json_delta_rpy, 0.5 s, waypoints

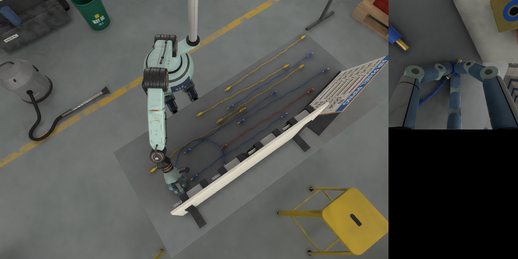R 641 -347 865, 73 -1 -68, 32 -88 36, 8, tips 0 -11 143, 9 5 144, -10 11 145. Base. Camera 844 -285 2083, -35 13 -93, 54 84 -8

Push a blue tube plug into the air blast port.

{"arm": {"position": {"x": -0.8, "y": -0.1, "z": -0.2}, "rotation": {"roll": 0.0, "pitch": 0.4, "yaw": -0.1}, "grip": 0.00, "thumb": {"thumb_x": 0.0, "thumb_y": 0.9, "thumb_z": 0.0}, "index": {"index_x": -4.7, "index_y": -1.8, "index_z": -1.7}, "middle": {"middle_x": 4.9, "middle_y": -8.7, "middle_z": -3.9}}, "base": {"forward": -0.1, "left": 0.0, "turn_left": 0.0}}
